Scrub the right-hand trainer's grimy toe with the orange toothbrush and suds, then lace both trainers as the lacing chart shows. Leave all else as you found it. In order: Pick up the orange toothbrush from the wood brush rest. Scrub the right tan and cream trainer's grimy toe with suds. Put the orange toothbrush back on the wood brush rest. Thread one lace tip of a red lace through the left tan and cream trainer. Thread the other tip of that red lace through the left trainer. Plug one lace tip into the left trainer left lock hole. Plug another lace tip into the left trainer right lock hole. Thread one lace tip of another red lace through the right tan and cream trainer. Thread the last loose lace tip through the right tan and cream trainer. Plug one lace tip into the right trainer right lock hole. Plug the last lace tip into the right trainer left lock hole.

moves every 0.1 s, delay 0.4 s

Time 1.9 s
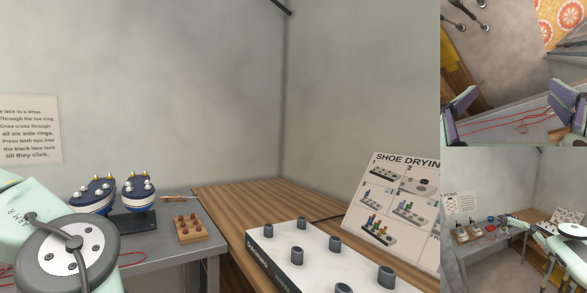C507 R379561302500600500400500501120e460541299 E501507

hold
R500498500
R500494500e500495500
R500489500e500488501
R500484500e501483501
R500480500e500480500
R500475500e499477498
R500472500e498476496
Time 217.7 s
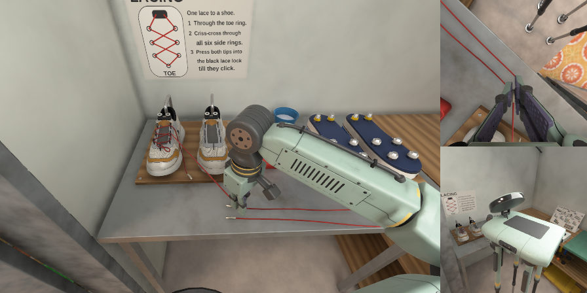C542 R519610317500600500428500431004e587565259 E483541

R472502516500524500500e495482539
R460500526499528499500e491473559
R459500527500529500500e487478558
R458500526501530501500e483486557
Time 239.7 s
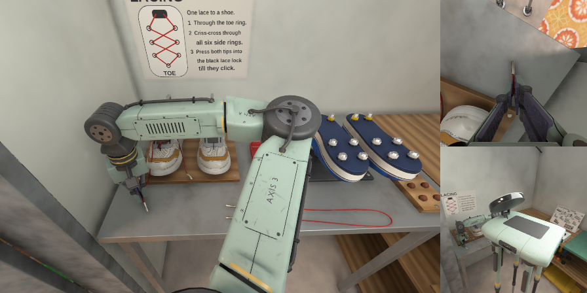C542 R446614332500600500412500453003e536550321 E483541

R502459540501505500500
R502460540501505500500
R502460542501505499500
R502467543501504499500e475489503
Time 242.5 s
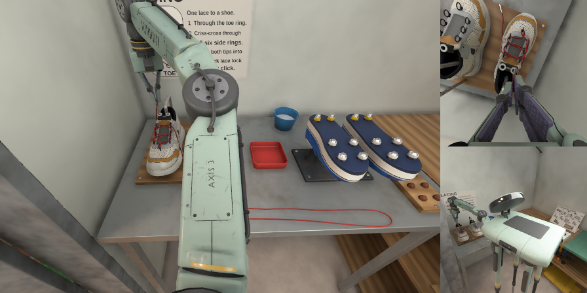C542 R451573396500600500406500466003e500541326 E483541

R500503499
R500503498
R500504498
R500504499
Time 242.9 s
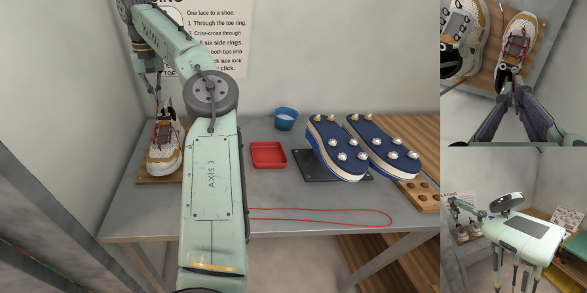C542 R451574396500600500406500466003e500541326 E483541

hold
hold
hold
R500500500500500500511
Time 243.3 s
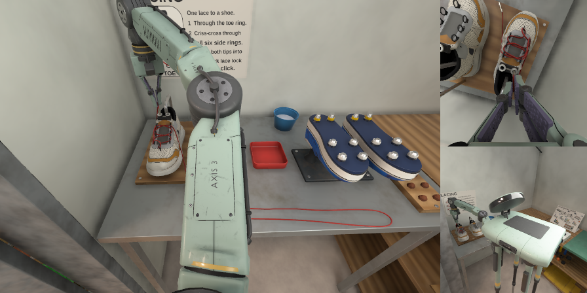C542 R451575396500600500406500466003e502542326 E483541

hold
hold
hold
hold
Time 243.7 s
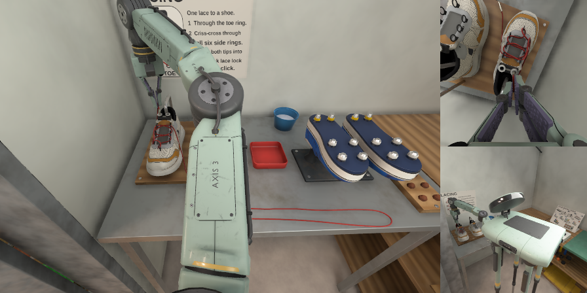C542 R451576396500600500406500466003e502542326 E483541

hold
R500500499
R501501496
R502502493
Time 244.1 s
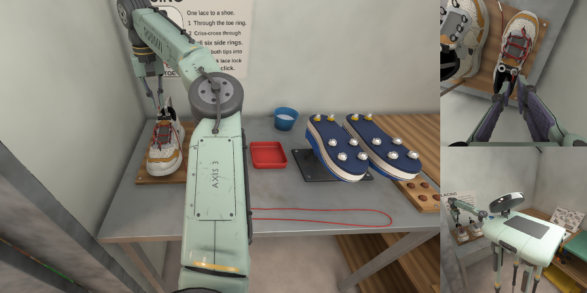C542 R451576396500600500406500466014e502542326 E483541

R502503492
R502502493
R501501496
hold
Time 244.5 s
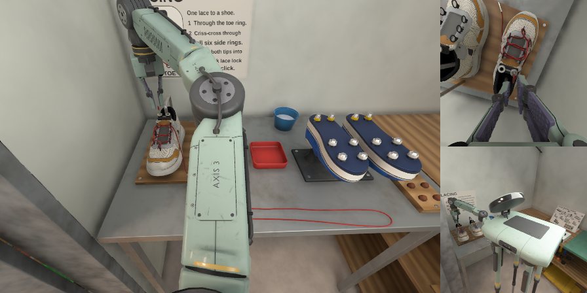C542 R451576395500600500406500466014e503542326 E483541

hold
R500500500499500500486
hold
hold
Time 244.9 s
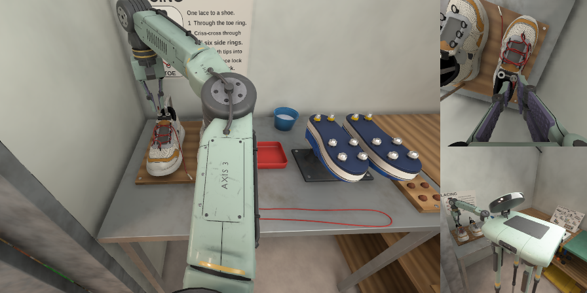C542 R452577392500600501406500466014e508542326 E483541

hold
hold
R500502500e501497499
R500504500
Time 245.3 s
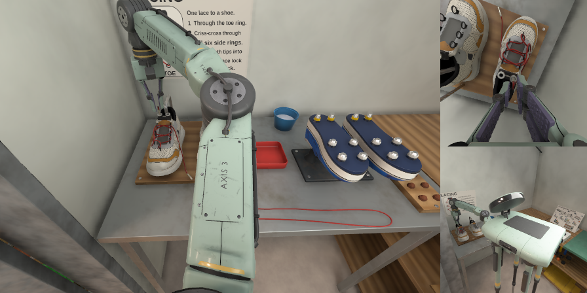C542 R452577392500600500406500466010e507542326 E483541

R500504500
R500504501
hold
hold
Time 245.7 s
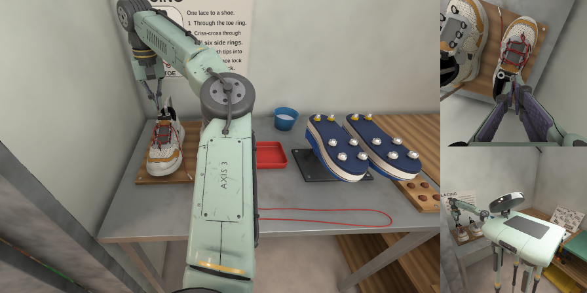C542 R452577392500600500406500466002e507542326 E483541

R500508501
R500512501
R500512501
hold
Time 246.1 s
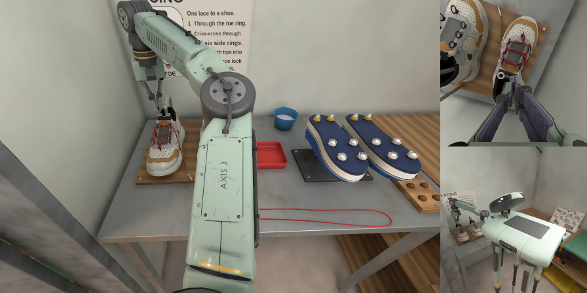C542 R452577392500600500406499466002e507542326 E483541

hold
R500509501
R500506501
R500503501
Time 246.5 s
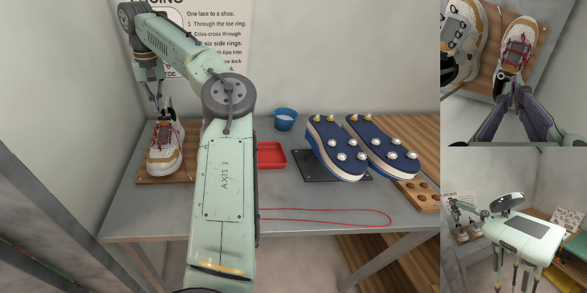C542 R452578393499600500406500466003e508542326 E483541

R499501501
hold
R500501500
hold
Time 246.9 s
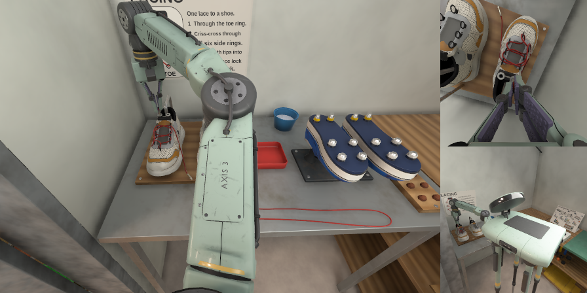C542 R452578392500600500406500466003e508542326 E483541

hold
R500502500500500500512
hold
hold
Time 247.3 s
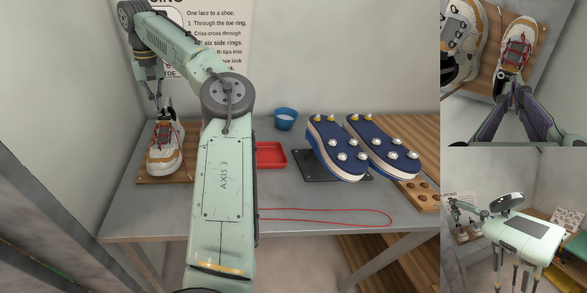C542 R452577392500600500406500466002e507542326 E483541

hold
R500499500
R500498500
R500497500
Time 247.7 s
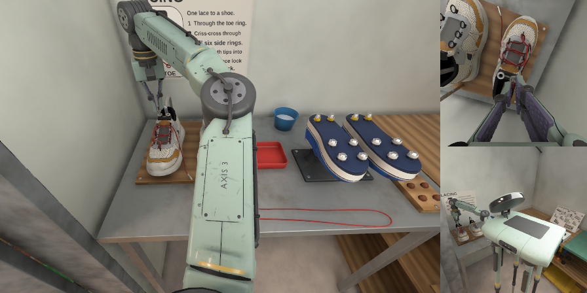C542 R452578392500600500406500466007e508542326 E483541

hold
hold
hold
R500500500500500500485
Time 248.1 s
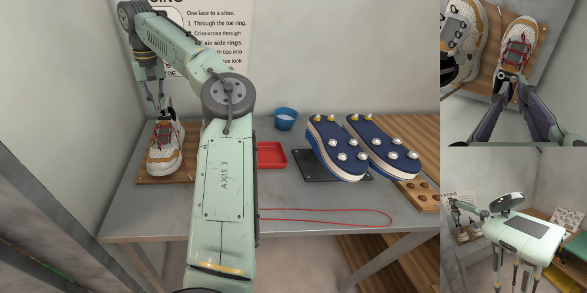C542 R452578392500600500406500466015e508542326 E483541

hold
hold
hold
hold
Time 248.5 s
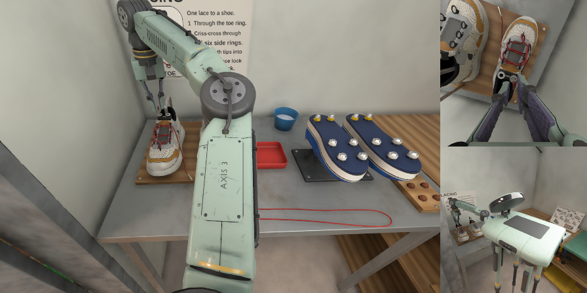C542 R452577392500600500406500466015e507542326 E483541

hold
hold
hold
R500501500
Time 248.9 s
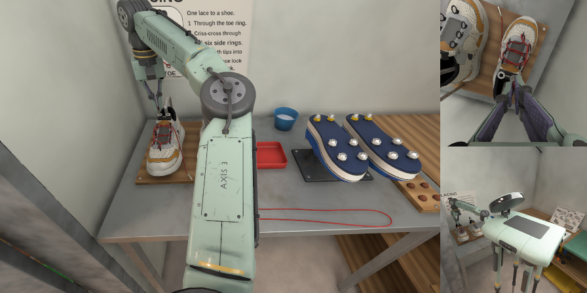C542 R452577392500600500406500466003e507542326 E483541

R500503500
R500504500
hold
hold
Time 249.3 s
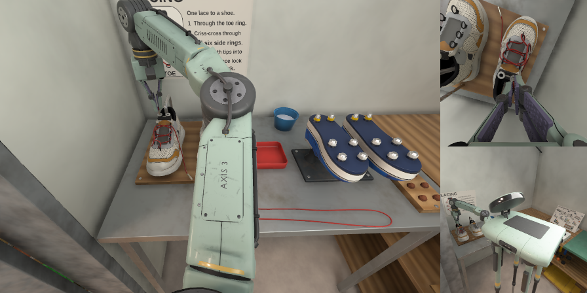C542 R452577392500600500406500466003e507542326 E483541

R500508501
R500512501
R500512501
hold
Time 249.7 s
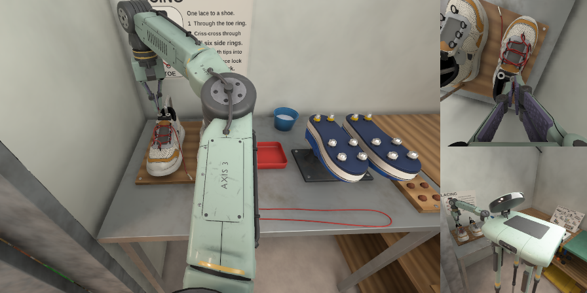C542 R452578392500600500406500466003e508542326 E483541

hold
R500509501
R500506501
R500504500
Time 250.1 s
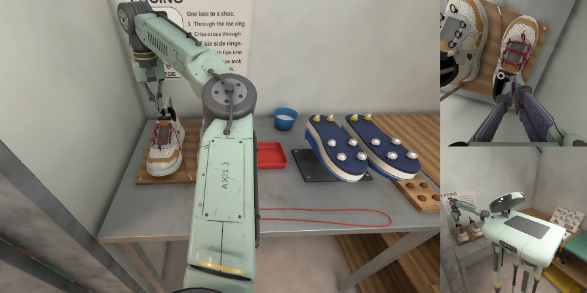C542 R452578393499600500406500466003e508543327 E483541

R500501500
hold
hold
hold
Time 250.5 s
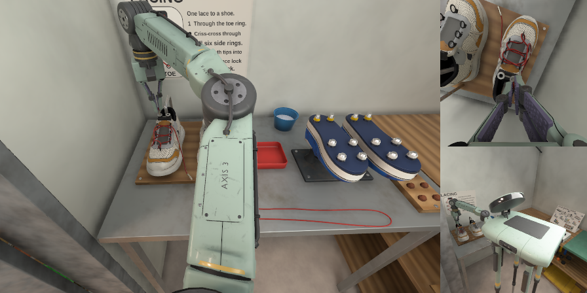C542 R452578393500600500406500466003e508543326 E483541

R500502500500500499511
hold
hold
hold
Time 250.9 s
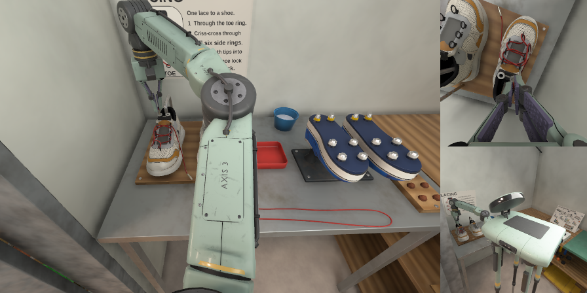C542 R452577392500600500406500466003e508542326 E483541

hold
R499499500
R499497500
R500497500
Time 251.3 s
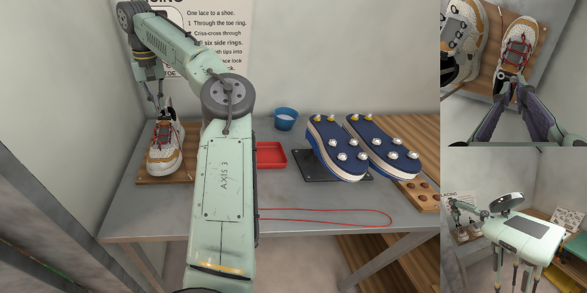C542 R452578392501600500406500466014e507543326 E483541

hold
hold
hold
R500500500500500500486
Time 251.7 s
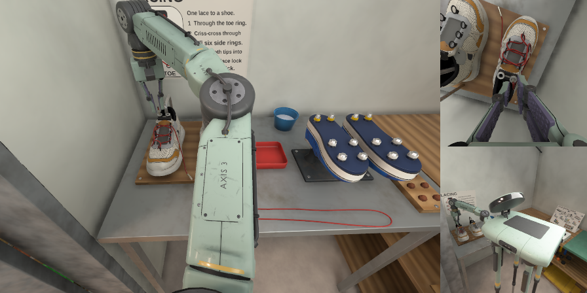C542 R452577392500600500406500466014e507542326 E483541

hold
hold
hold
hold
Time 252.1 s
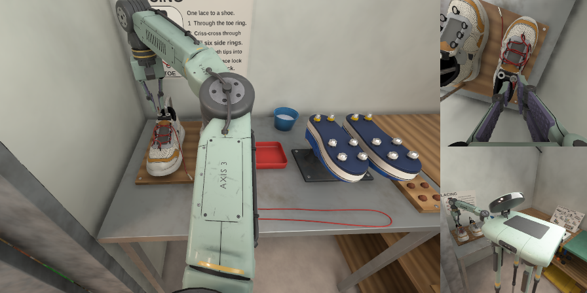C542 R452577392500600500406500466014e507542326 E483541

hold
hold
R500503500
R500505500
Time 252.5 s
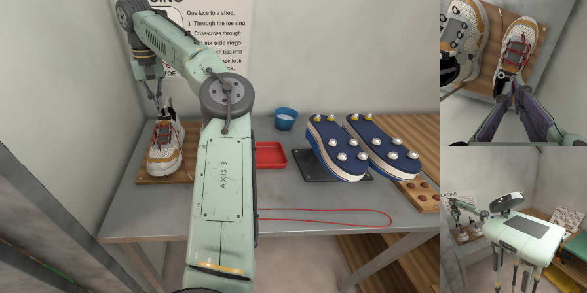C542 R452577392500600500406500466003e507542326 E483541

hold
R500504501
hold
hold
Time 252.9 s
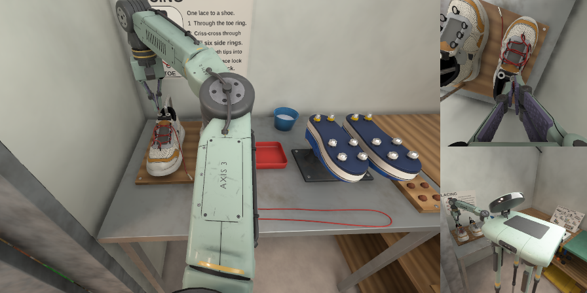C542 R452577392500600500406500466003e507542326 E483541

R500508501e504500498
R500513501
R500513501
hold
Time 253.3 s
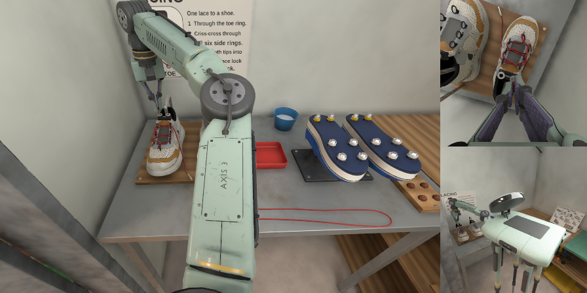C542 R452578392500600500406500466003e507543326 E483541

hold
R500510501
R500507501
R500504500
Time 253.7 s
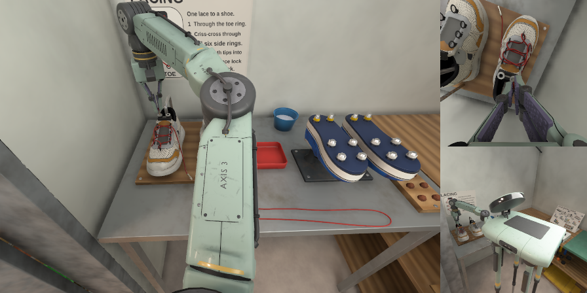C542 R452578393500600501406500466003e507542326 E483541

R500501500
hold
hold
R500502500500501500511
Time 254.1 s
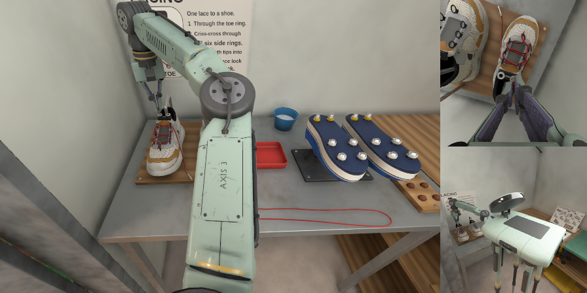C542 R452578393500600500406500466003e507542326 E483541

hold
hold
hold
hold
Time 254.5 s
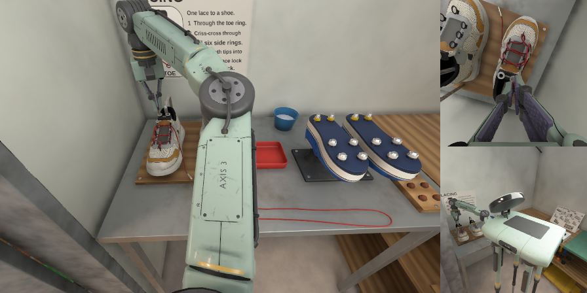C542 R452577392500600500406500466003e507542326 E483541

R500499500
R500497500
R500497500
hold
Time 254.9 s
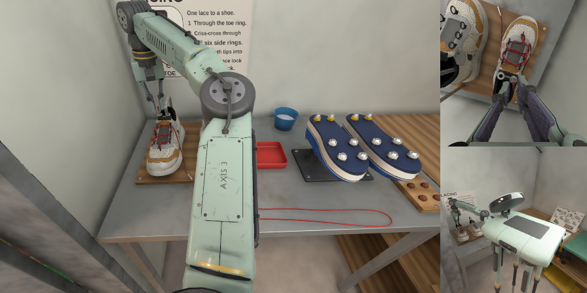C542 R452578392500600500406500467014e507542326 E483541

hold
R500500500500500500486
hold
hold
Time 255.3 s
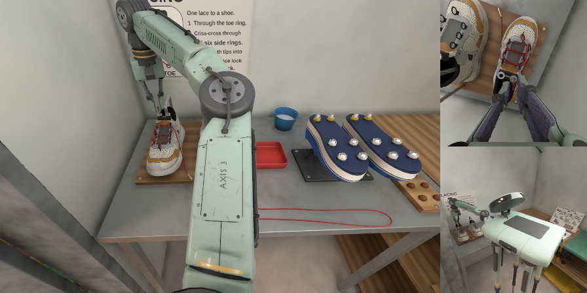C542 R452577392500600500406500467014e507542326 E483541

hold
hold
hold
hold
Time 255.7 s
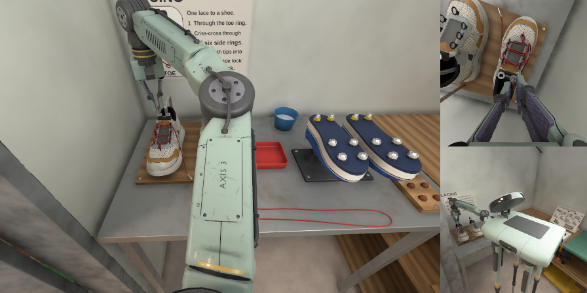C542 R452577392500600500406500467006e507542326 E483541

R500502501
R500505501
hold
hold
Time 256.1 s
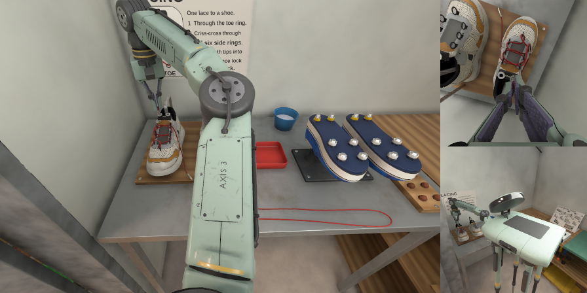C542 R452577392500600500406500467003e507542326 E483541

hold
R500509501
R500513501
R500513501
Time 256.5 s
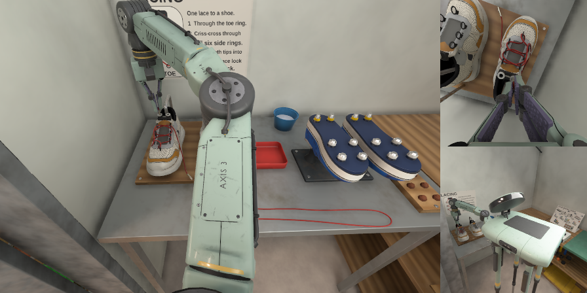C542 R452577392500600500406500467003e507542326 E483541

hold
hold
R500510501
R500507501
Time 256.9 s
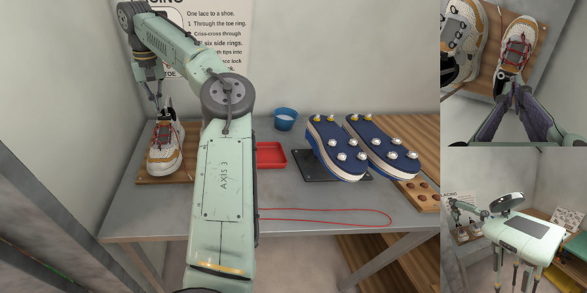C542 R452578393500600500406500467003e507543327 E483541

R500504501
R500501500
R500501500
hold
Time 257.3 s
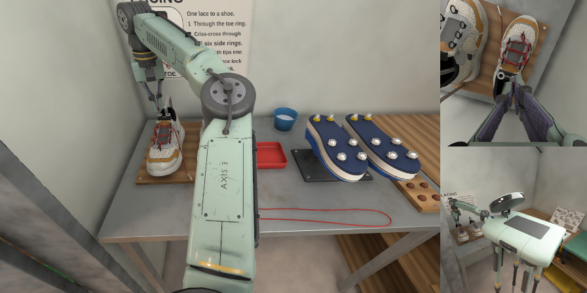C542 R452578393500600500406500467003e507543326 E483541

hold
R500502500500499500511
hold
hold
